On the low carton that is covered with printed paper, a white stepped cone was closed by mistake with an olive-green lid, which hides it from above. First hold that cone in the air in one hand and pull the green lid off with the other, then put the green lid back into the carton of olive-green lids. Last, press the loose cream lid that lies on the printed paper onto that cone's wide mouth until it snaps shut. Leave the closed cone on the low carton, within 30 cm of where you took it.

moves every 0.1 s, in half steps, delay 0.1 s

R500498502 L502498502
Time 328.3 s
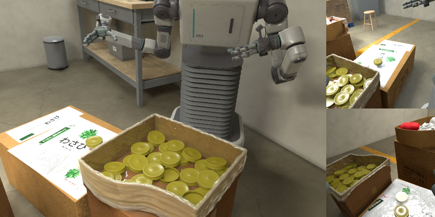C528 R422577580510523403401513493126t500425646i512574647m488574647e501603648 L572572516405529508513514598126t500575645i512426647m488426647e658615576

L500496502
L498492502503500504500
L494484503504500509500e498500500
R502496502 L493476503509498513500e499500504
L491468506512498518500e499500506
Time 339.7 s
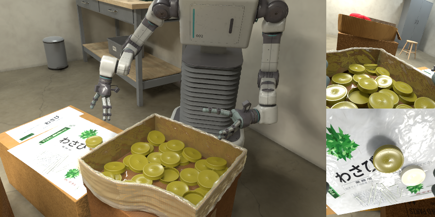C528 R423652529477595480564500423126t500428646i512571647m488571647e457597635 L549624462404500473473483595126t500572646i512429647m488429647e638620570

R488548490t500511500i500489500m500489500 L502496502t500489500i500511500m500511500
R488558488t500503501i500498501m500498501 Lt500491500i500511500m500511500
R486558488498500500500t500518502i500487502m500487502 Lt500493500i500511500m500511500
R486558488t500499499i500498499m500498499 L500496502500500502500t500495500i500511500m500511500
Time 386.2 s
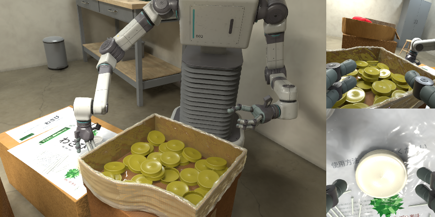C528 R414686487494600492577500437082t500451646i512550647m488550647e438591578 L570621468404500473473485595061t500540646i512462647m488462647e650618579

R497524496t500499499i500497499m500496499
R500514498t500510500i500489500m500488500
R500504500t500513500i500488500m500488500
Rt500511500i500490500m500494500
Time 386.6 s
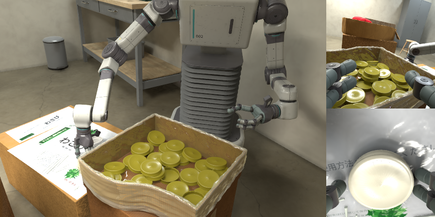C528 R413691486493599492578500437078t500451646i512546647m488546646e440593575 L570621469404500473473485595061t500540646i512462647m488462647e650618579

Rt500514499i500490499m500488499
Rt500532495i500476497m500474497
Rt500545487i500465493m500463492
hold
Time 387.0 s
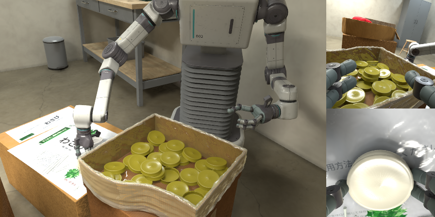C528 R413691486493599492578501437074t500453645i512544646m488544646e440593575 L571621469404500473473485595061t500540646i512462647m488462647e650618579

Rt500547486i500463492m500461491
Rt500546486
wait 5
R502486502
R500474502
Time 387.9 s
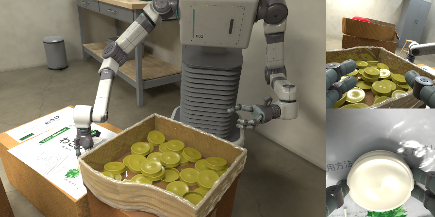C528 R413691486493599492578501437073t500454645i512544646m488544646e440593576 L571621469404500473473485595061t500540646i512462647m488462647e650618579

R501458506
R503448516
R505444536
R508444553e460462558
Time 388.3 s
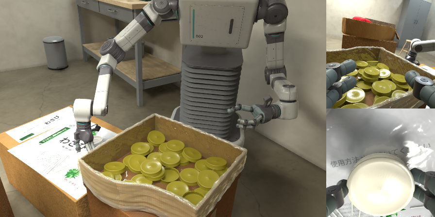C528 R413682489493599492578501437072t500454645i512543646m488544646e435589582 L571621468404500473473485595061t500540646i512462647m488462647e650618579

R511456577e457452571
R511464590
R511476592
R513484587
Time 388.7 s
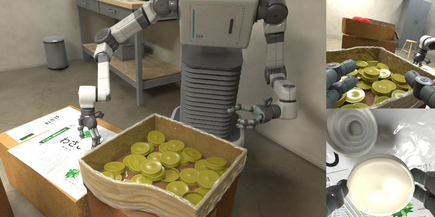C528 R416675506493599492578501437072t500454645i512543646m488544646e426577599 L571621469404500473473485595061t500540646i512462647m488462647e650618579

R512494575
R509502559
R506504540
R503504526
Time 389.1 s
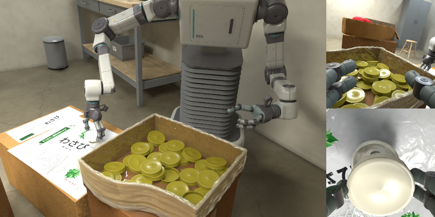C528 R417675518493599492578501437072t500454645i512543646m488544646e422567606 L571621469404500473473485595061t500540646i512462647m488462647e650618579

R502500512
hold
hold
hold
R504500499507502503500
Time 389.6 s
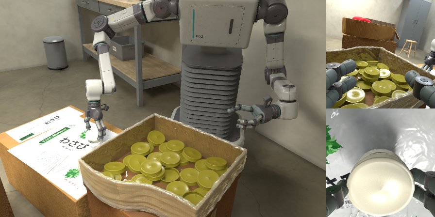C528 R418676520493599492578501437072t500454645i512543646m488544646e422566607 L570621469404500473473485595061t500540646i512462647m488462647e650618579

R508506499514502508500
R510510498516500511500
R510512498516500511500
R508512500512500508500
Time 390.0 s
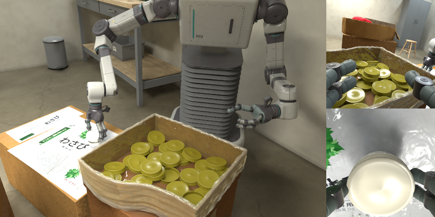C528 R419678520488599501577510437072t500454645i512543646m488544646e425574603 L570621468404500473473485595061t500540646i512462647m488462647e650618579

R504512501
R500508502500500502500
R498502502
R497498505
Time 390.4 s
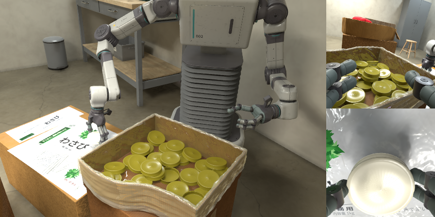C528 R419680520485599505577514438072t500454645i512543646m488544646e426577602 L570621469404500473473485595061t500540646i512462647m488462647e650618579

R495498507
R495496505
R495496505498500498500
R496498503495500495500
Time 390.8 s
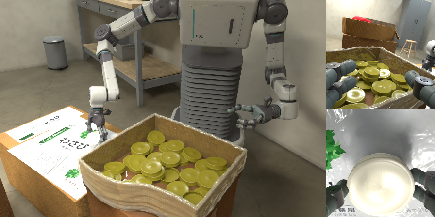C528 R418681521486599505577514438072t500454645i512543646m488544646e426576603 L571621469404500473473485595061t500540646i512462647m488462647e650618579

R498500502492500491500
R499502504490500488500
R499502504489500486500
R498502502489500486500
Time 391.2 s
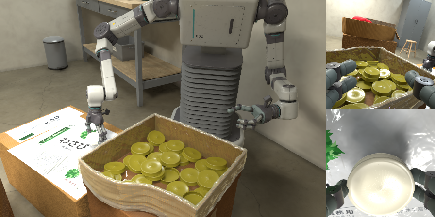C528 R418682521493600499577505437072t500454645i512543646m488544646e425573605 L570621469404500473473485595061t500540646i512462647m488462647e650618579

R498502502490500488500
R500504502492500491500
R502504502
R504506499
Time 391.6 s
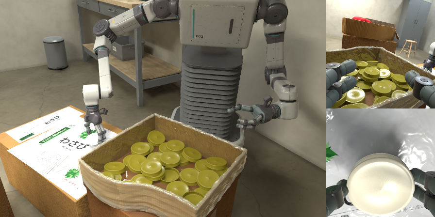C528 R417682521500600493578495437072t500454645i512543646m488544646e424571606 L571621469404500473473485595061t500540646i512462647m488462647e650618579

R504508499
R504508501
hold
hold
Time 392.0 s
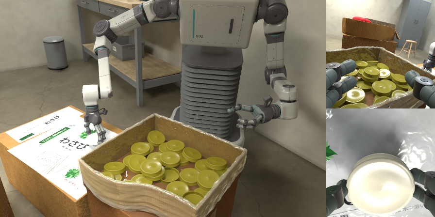C528 R417683521500600493578496437072t500454645i512543646m488544646e424572606 L571621469404500473473485595061t500540646i512462647m488462647e650618579

R507510503
R507514503
R507516503
R509518502
hold
R509518504
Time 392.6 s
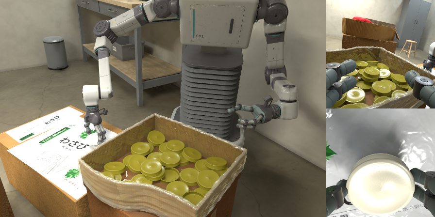C528 R417683520499600493578496437072t500454645i512543646m488544646e425572606 L571621469404500473473485595061t500540646i512462647m488462647e650618579

hold
hold
R507522505
R509524504
R509526504
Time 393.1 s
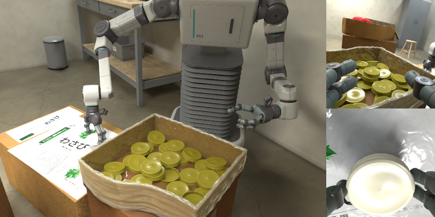C528 R417683520499600493578497437072t500454645i512543646m488544646e425573605 L571621469404500473473485595061t500540646i512462647m488462647e650618578

R509528506
hold
R503504504
hold
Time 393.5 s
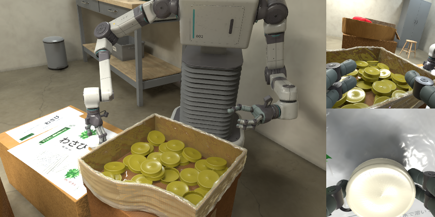C528 R418686520500600493578495437071t500455645i512540646m488544646e425574605 L571621468404500473473485595061t500540646i512462647m488462647e650618579

hold
R503502504
R503500504t500535492i500475495m500470494
R503498504t500512499i500491499m500489499
Rt500499500i500501500m500501500
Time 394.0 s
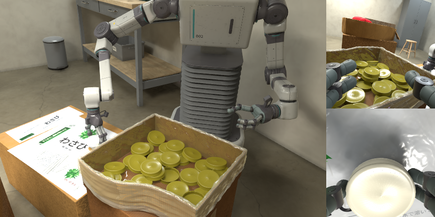C528 R418686521500600493578495437072t500454645i512541646m488545646e425574606 L570621469404500473473485595061t500540646i512462647m488462647e650618579

Rt500499500i500501500m500501500
Rt500499500i500501500m500501500
Rt500498500i500502500m500501500
R500496500t500495500i500507500m500505500
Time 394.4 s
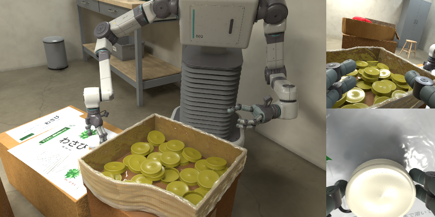C528 R419686521500600493578495437077t500451644i512543646m488547646e425574606 L570621469404500473473485595061t500540646i512462647m488462647e650618579

Rt500489500i500513500m500511500
R500494500t500492500m500509500
R500482502t500496501m500504500
R500468502
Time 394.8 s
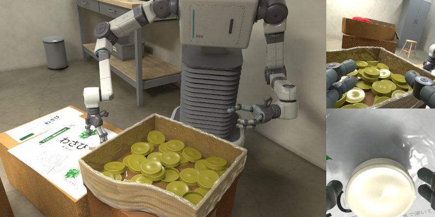C528 R418685521500600493577495437096t500442645i512555646m488556646e425573606 L570621469404500473473485595061t500540646i512462647m488462647e650618579

R503450504498502502500
R503438507497504505500
R503424514492508510500
R504412522487512517500
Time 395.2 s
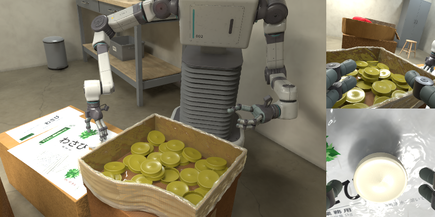C528 R418673522496599490576496435096t500443646i512556646m488556646e421561608 L570621469404500473473485595061t500540646i512462647m488462647e650618579

R510408529486516521500
R511414528484518523500
R511430526487516519500
R508450519490510512500
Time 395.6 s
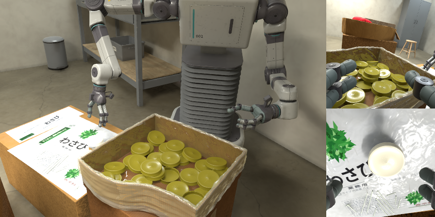C528 R420656527479596482568501427097t500443646i512556646m488556646e416532605 L571621469404500473473485595061t500540646i512462647m488462647e650618579

R504474509495506505500
hold
hold
hold
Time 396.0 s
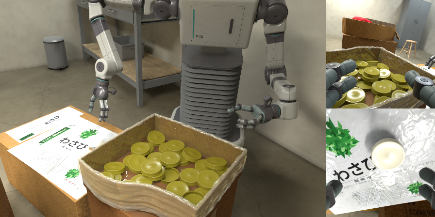C528 R420653528477595480566500425097t500443646i512556646m488556646e417527603 L570621469404500473473485595061t500540646i512462647m488462647e650618579

hold
hold
hold
R500496502
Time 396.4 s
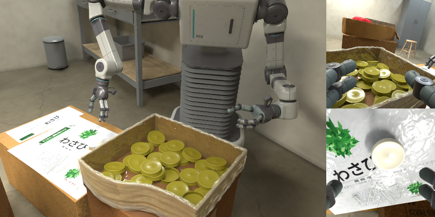C528 R420653528477595480566500425097t500443646i512556646m488556646e417527603 L571621469404500473473485595061t500540646i512462647m488462647e650618579

hold
hold
hold
hold
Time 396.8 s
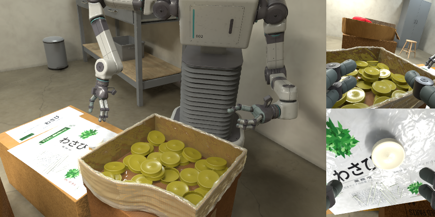C528 R420653528477595480566500425097t500443646i512556646m488556646e417527603 L570621469404500473473485595061t500540646i512462647m488462647e650618579

done
